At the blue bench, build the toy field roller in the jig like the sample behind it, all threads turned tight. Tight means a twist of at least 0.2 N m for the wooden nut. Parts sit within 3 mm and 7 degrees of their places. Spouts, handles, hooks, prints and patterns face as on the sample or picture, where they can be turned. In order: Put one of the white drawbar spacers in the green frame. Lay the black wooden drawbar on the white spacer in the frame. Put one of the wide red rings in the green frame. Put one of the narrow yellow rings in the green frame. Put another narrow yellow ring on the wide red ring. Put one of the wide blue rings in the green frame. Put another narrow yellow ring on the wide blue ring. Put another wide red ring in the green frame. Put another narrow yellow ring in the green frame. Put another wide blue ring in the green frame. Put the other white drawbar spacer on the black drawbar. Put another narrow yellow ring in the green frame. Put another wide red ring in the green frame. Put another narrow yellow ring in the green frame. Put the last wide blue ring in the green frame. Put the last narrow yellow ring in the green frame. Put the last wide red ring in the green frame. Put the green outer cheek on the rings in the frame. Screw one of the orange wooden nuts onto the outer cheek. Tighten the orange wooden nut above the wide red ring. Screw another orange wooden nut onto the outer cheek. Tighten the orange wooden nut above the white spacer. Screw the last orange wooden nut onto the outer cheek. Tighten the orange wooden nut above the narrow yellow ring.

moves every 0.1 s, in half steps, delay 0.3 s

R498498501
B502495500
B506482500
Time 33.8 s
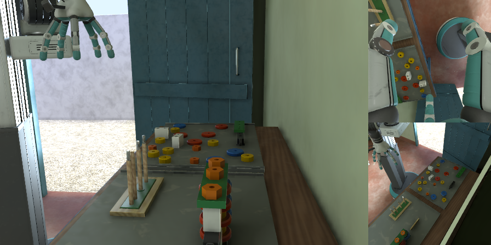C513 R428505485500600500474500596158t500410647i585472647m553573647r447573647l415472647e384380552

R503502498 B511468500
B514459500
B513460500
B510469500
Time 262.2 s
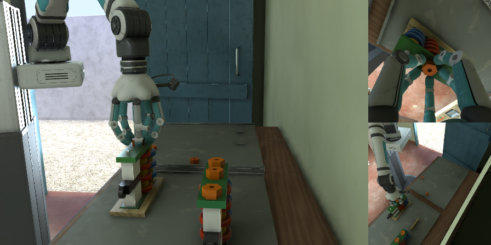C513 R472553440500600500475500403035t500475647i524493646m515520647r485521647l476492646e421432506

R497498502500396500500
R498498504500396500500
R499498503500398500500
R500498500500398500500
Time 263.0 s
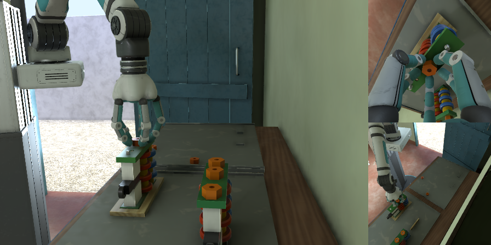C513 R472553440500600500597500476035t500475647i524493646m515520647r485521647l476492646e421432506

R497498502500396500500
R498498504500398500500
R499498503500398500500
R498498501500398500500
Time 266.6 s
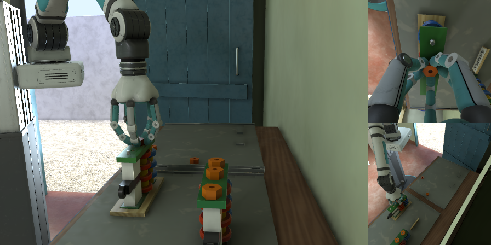C513 R472554440500600500552500415023t500482646i517491645m517512646r491517646l483495645e421432506

R500502500500502500500t500499500i501500500m500501500r499500500l500501500
Rr499500500l499500500
R498500501t500499500m499501500r499501500
R498498501t500499500i501501500m499501500l499500500
R499492503t500497500i503500500m500503500r498502500l497499500
R500476507500500500500t500492500i508500500m501508500r494506500l492497500
R499462517500496500500t500487500i512500500m502512500r492508500l489496501
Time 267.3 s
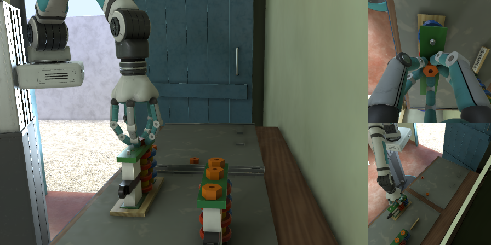C513 R472554440500600500552500415027t500480646i518489646m519513646r490519646l481495645e421432506

R497468552500482500500t500490500m501510500r493506500
R495482586500470500500r496503501
R496494602500466500500
R495500605500464500500l499499500
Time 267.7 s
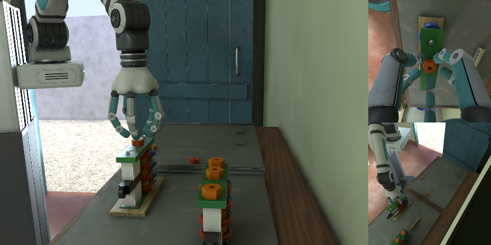C513 R472549443500600500555500416043t500470646i527490646m520522646r484524646l473492646e420429508

R495508605500462500500m499501501r499500500
R495514605500462500500
R495522605501464502500
R497530604503464501500t500500501
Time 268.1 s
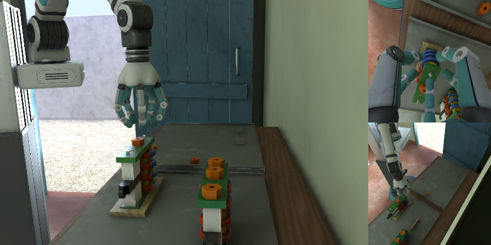C513 R471548468500600499578500437049t500467646i531490646m520526646r481526647l470490646e418418522

R496536602502464499500
R495542600500464500500
R496546598500464500500
R496548598502466499500
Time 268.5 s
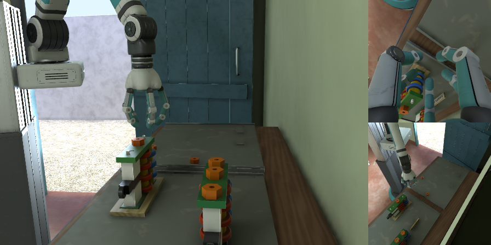C513 R471554488500600500591500458050t500467647i531490646m519527647r481526647l469490646e418415529

R496548598502466499500
R497548596502466499500
R497548592500468500500
R495548586500470500500
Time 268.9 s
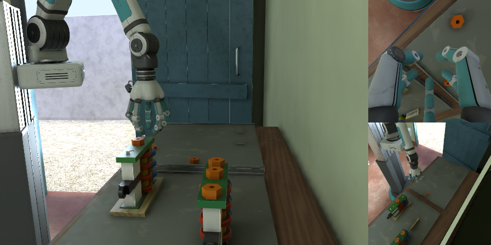C513 R470566513500600499599500487050t500467647i531490646m519527647r481526647l469490646e425415537

R495542560502478499500
R497532533502488499500
R498518511
hold
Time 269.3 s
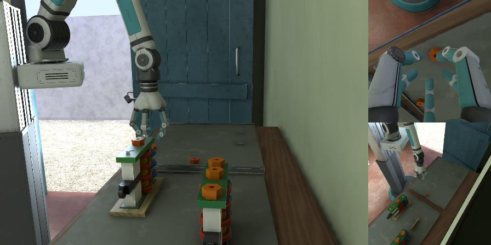C513 R470576530500600499600500508050t500467647i531490646m519527647r481526647l469490646e431418543

hold
R500498500
hold
hold
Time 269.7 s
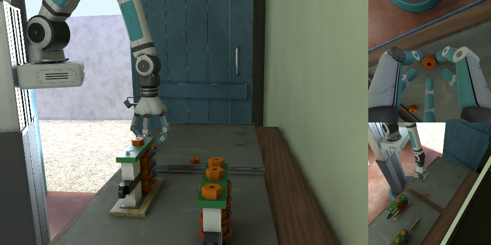C513 R469579533500600500599500511050t500467647i531490646m519527647r481526647l469490646e435421543

R499498498
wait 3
R496512498t500504500i498501501m498496500r502497500l503501500
R496526498t500508500i494502501m496493500r504494500l506502500
R499526498t500511500i491503500m494491500r506492500l509503500
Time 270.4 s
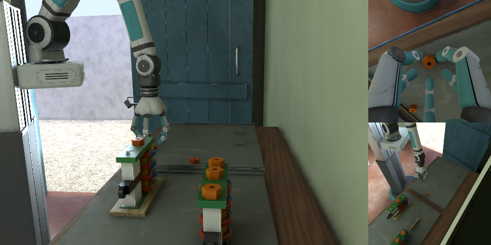C513 R470579533500600500599500511050t500467647i531490646m519527647r481526647l469490646e435421543

R499518498t500511500i489504500m493491500r507491500l511504500
R497508499t500506500i489504500m496495500r504496500l510503500
Rt500505500i494502500m496495500r504495500l505502500
Rt500503499i497501498m498497498r502498499l502500499
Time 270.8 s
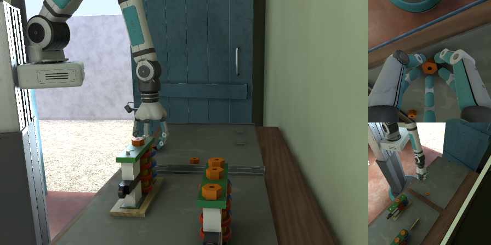C513 R470584532500600500599500511030t500478647i523492647m514519647r486519647l477493647e439425542

Rt500506497i493502496m495492495r504494496l506502496
Rt500509495i489504494m493488493r507491494l510503494
R497496499t500507496i491503495m495491495r505493496l508503496
R497480499m495491495l506502496
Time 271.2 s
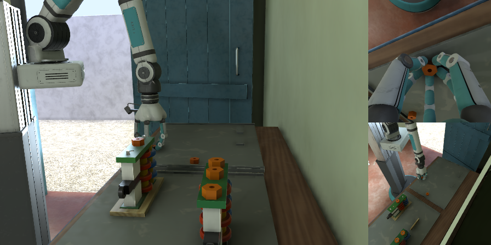C513 R470585532500600500599500511025t500480648i520493648m512517648r488516647l481494647e439425542

R498460494500496500500l506502497
R499448472500486500500
R498446449500476500500
R498454433500470500500
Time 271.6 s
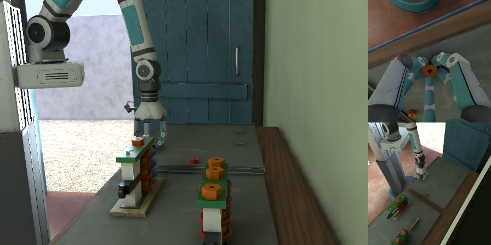C513 R470582532500600500599500512023t500481647i519493647m511517647r489516646l482494646e438424542

R498464426500466500500
R499470425500464500500t500508496i490504495m495489494r506492495l508503496
R499470425498464501500t500509495i489504494m494488493l510503495
R498470426498464501500i489505494m494487493r507491494
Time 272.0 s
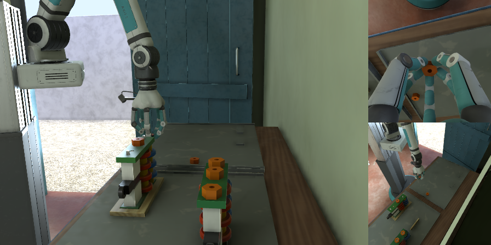C513 R469570518500600500594499534023t500481647i519493647m511517647r489516646l482494646e427417538

R498470426500464500500
R498470426500464500500t500509496
R498470426498464501500
R498470426498464501500
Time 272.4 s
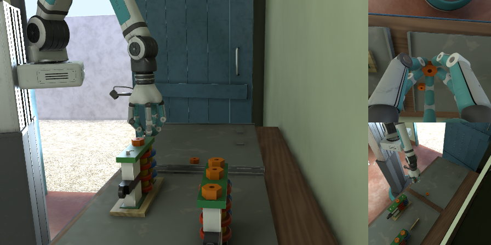C513 R470565503500600500583500556023t500481646i519493647m511516647r489515646l482494646e424416533

R498470426500464500500
R498470426500464500500
R499470427497464499500
R499470427497466499500
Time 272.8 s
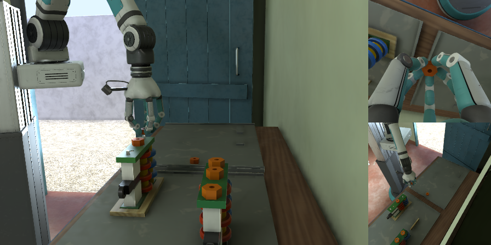C513 R469558486500600500564500576023t500481647i519493647m511516647r489515646l482494646e420416528

R499468427500466500500
R498470426500464500500t500508496i490504495m495488494r505493496l507502496
R498472426500464500500t500509496i489505494m495487493r506492495l509503496
R499472427500464500500m494487493
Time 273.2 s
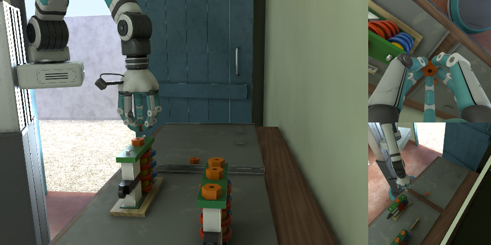C513 R470551468500600500538500592023t500481647i519493647m511516647r489515646l482494646e418419521

R499474427498464501500t500509495
R499478427497464499500l509503495
R497482428499466498500
R497484428500466500500
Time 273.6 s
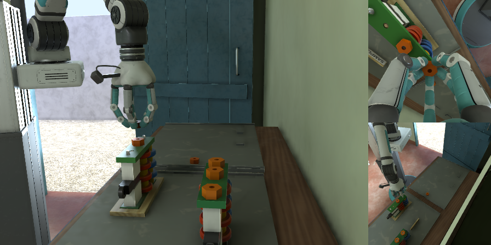C513 R470546453500600501515499599023t500481647i519493647m512516647r489515646l482494646e417422516

R499488427500464500500t500508496i490505494m496488494r505493496l507502496
R499492427499464498500t500509496i489505494m495487493r506492495l508502496
R498496430497466499500l509503496
R497504447498474501500
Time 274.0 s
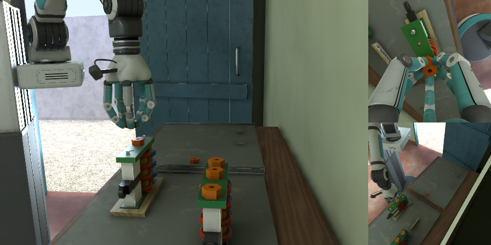C513 R470542434500600501484499599023t500481646i519493647m512516647r489515646l482494646e418430506

R497510466500484500500
R499508484499492498500t500508496i490505495m496488494r505493497l507502497
Rt500507497i492505496m497489495r503495498l505501498
Rr503495497l505501497
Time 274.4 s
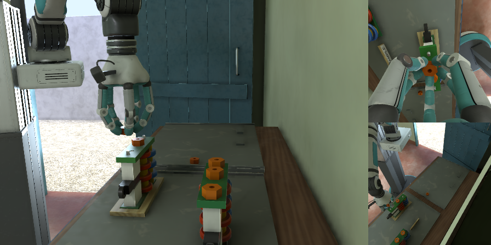C513 R469543422500600501465499594023t500481647i519493646m512516647r489515646l483494646e419437500

hold
Rr504495497
hold
R498504501
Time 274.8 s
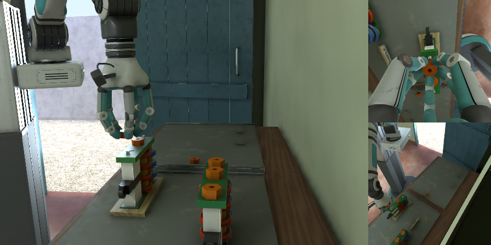C513 R470544421500600500463500593023t500481647i520493647m512516647r489515646l482494646e419439499

R499516503
R499526503
R498528504
R497524502
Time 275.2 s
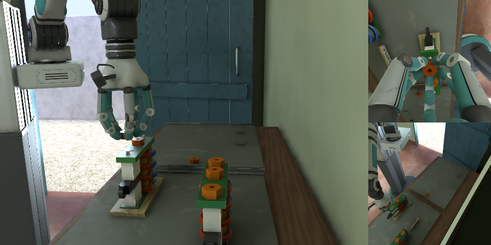C513 R470545421500600500463500593023t500481647i520493647m512516647r489516646l482494646e419439499

R498514501
R498508501
R499508503
R499506503500504500500
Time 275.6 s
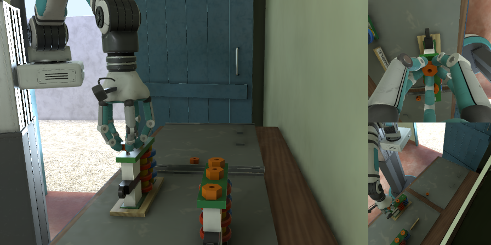C513 R470551421500600500463500593023t500481647i520493647m512516647r489516646l482494646e420442497

R498504501500510500500
R498498501500536500500
R498498501500572500500t500508496i490505495m495488494r504493497l506501498
R498498501500596500500
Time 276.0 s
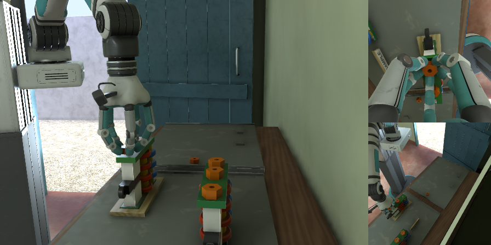C513 R470553421500600500465500594023t500481647i520493647m512516647r489516646l482494646e420443497

R498498501500602500500t500509495i489505494r504492496l507501497
R498498501500602500500t500510494i488506493m494486492r506491494l509501495
R498498501500602500500t500510495l509501496
R498498501500604500500
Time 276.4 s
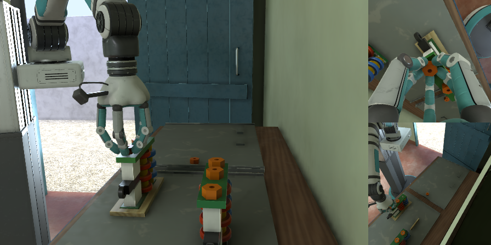C513 R470553421500600500531500595023t500481647i520493647m512516647r489516647l482494646e420443497

R498498501500604500500r505492495
R498498501500602500500
R498498501500602500500
R499498503500604500500
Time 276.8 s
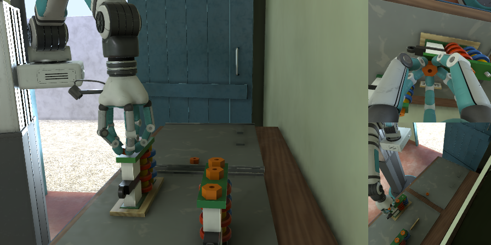C513 R470553421500600500585500553022t500481647i520493646m512516647r489515646l483494646e420443497

R499498503500604500500
R498498501500602500500
R498498501500602500500
R499498503500602500500
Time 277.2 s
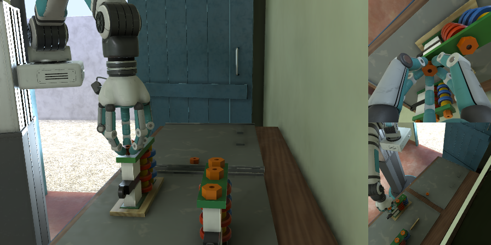C513 R469553421500600500595500468022t500481647i519493646m512516647r489515646l483494646e420443497

R499498503500602500500
R498498501500604500500
R498498501500604500500
R498498501499602498500
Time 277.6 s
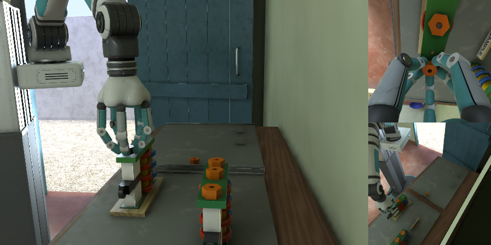C513 R469553421500600500553500415023t500481647i519493646m512516647r489515646l483494646e420443497

R499498503499602498500
R498498501500604500500
R500498500500604500500
R500498500500602500500
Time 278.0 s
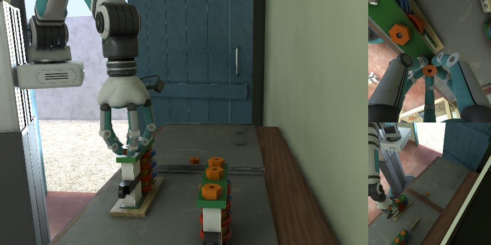C513 R469553421500600500477500403022t500481647i519493646m512516647r489515646l483494646e420442497

R498498501500602500500
R498498501500602500500
R498498501500602500500
R498498501500604500500
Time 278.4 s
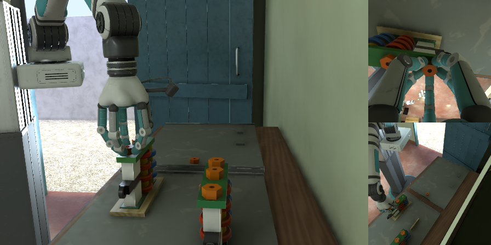C513 R470553421500600500415500448022t500481647i519493646m512516647r489515646l483494646e420443497

R498498501500604500500
R498498501498602501500
R498498501498592501500
R498498501500556500500
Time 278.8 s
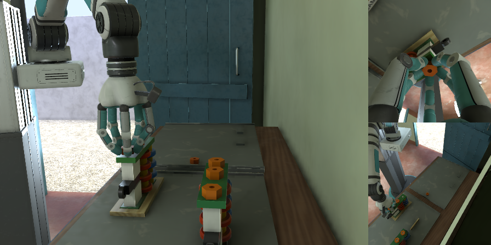C513 R470553421500600500403500524022t500481647i519493646m512516647r489515646l483494646e420443497

hold
Rt500509496i490506495m495488494r504494497l506501498
Rt500508496i491506495m496489494r503495497l505501498
R498498501500500500500t500505497i494504497m497492496r502497498l503500498
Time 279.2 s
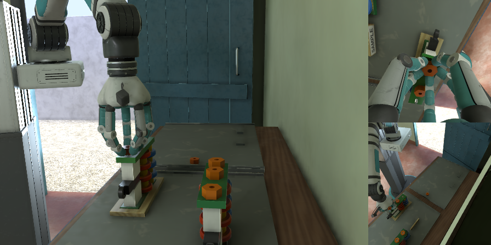C513 R470553421500600500429500571023t500481647i519493646m512516647r489515646l483494646e420443497

Rt500502499i498501499m499498499r501499499l501500499
Rt500499500i500499500m500499500r500499500l500500499
Ri501500500m501500500r500500499l500499500
R498498501500498500500t500499500i501500500r500501500l499500500
R498498501500492500500t500499500m501500500r500501500l499500500
R499498503500478500500t500497500i503499500m502502500r498503500l497499500
R499498503500442500500t500495500i504499500m503504499r497504500l496498500
R499498503500410500500
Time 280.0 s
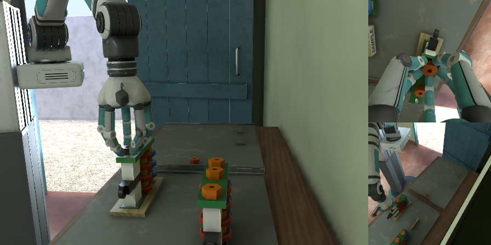C513 R470553421500600500429500570026t500479647i521493647m513518647r488517646l481494646e420443497

R498498501500400500500i501500500m501502500l497499500
R498498501500398500500
R498498501499398498500
R499498503499398498500m500499500
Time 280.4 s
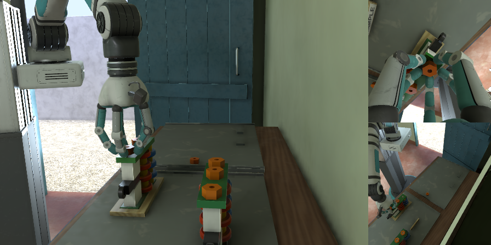C513 R470553421500600500404500526035t500474647i524492647m515521646r485520646l477492646e420443497

R498496501500398500500
R498498501500396500500
R498498501500396500500
R499498503500398500500
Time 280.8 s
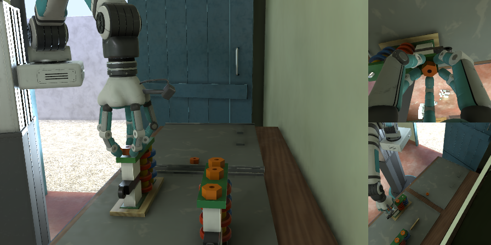C513 R470553421500600500413500451036t500474647i524492647m515521647r485521646l476492646e420443497

R499498503500398500500
R498498501500398500500
R498498501500398500500
R498498501500396500500
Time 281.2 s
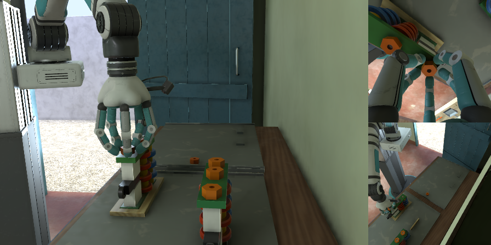C513 R470553421500600500474500403036t500474647i524492647m515521647r485521646l476492646e420443497

R498498504500396500500
R498498504500398500500
R498498501500398500500
R500498500500398500500
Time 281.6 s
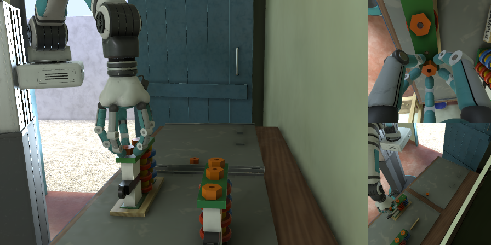C513 R470553421500600500542500409036t500474647i524492647m515521647r485521646l476492646e420443497

R498498501500398500500
R499498503500396500500
R499498503500396500500
R498498501499398498500
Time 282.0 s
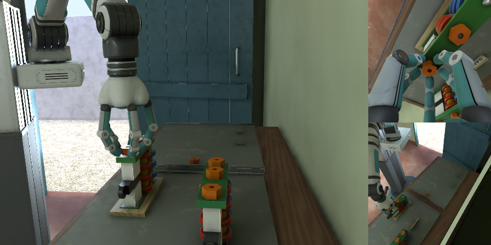C513 R470553421500600500597500475036t500474647i524492647m515521647r485521646l476492646e420443497

R497498502499398498500
R497496502498398501500
R499496503498398501500
R501498502500396500500
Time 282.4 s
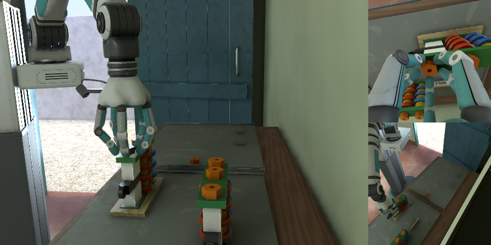C513 R470553421500600500590500543036t500474647i524492647m515521647r485521646l476492646e420443497

R498498501500396500500
R498498501500398500500
R498498501500400500500
R499498503500428500500
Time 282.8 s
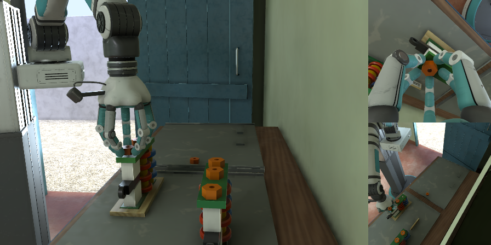C513 R470553421500600500523500597036t500474647i524492647m515521647r485521646l476492646e420443497

R499498503500470500500
hold
R497498502
Rt500502500m499499500
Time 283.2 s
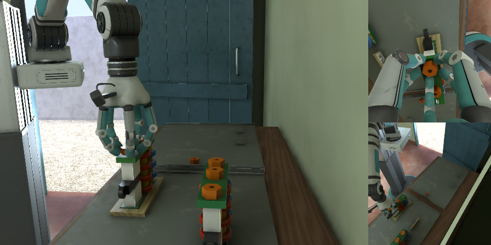C513 R470553421500600500463500593036t500474647i524492647m515521647r485521646l476492646e420443497

R498498501t500505500i496501500m497496500r502497500l503501500
R498500501t500506500i495502500m497496500r503496500l504502500
Rt500506500i495502500m497496500
Rt500503500i495502500m497496500r503496500l504502500
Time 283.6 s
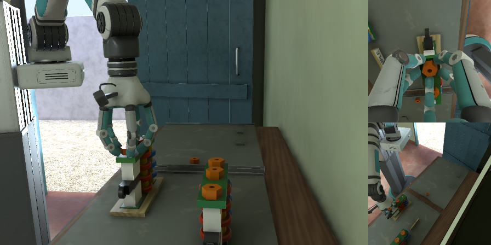C513 R470553421500600500463500593035t500475647i524492647m515520647r485521646l476492646e420443497

R499498503500506500500t500500499r503496500l504501500
R499498503500514500500t500504498i498501499m498498499r501499499l502500499
R498500501499542498500t500507497i494502496m496494496r503495497l506501497
R498500501499578498500t500511495i489504493m493491493r505492494l510503494
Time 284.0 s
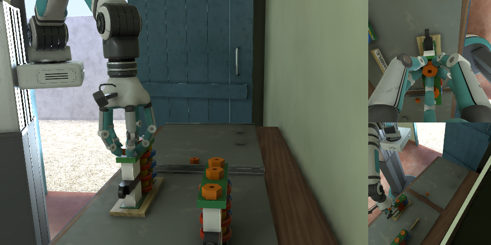C513 R469553421500600500463500593025t500480648i519494647m512516647r487517647l479494647e420443497

R499498503500598500500i488504494m492490493r506489494l512503494
R499498503500604500500
R499496503500604500500
R498496501500602500500
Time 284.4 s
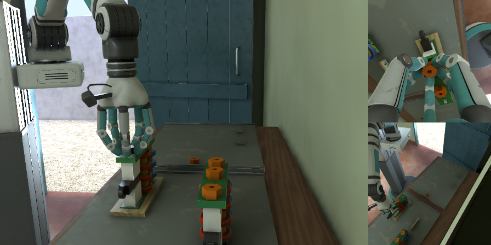C513 R469553421500600500506500600023t500481647i517494646m512515646r489517646l480494646e420443497

R498498501500602500500
R498498501500604500500
R498496501500604500500
R498496501500602500500
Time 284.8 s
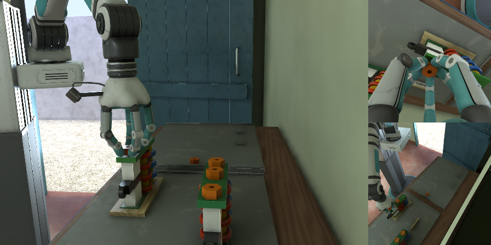C513 R469553421500600500575500566023t500481647i517494646m511515646r489517646l480494646e420443497

R498498501500602500500
R498498501499602498500
R498496501499604498500
R498496501500604500500
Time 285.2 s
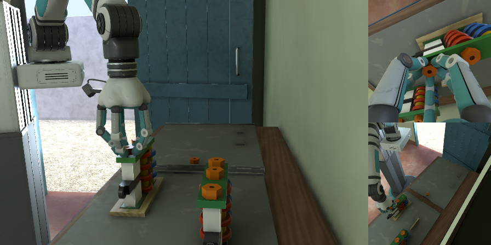C513 R469553421500600500600500493023t500481647i517494646m512515646r489517646l480494646e420443497

R500498500500602500500m492491494r504489494l512503494
R498498501500602500500
R498496501500604500500
R498498501499604498500
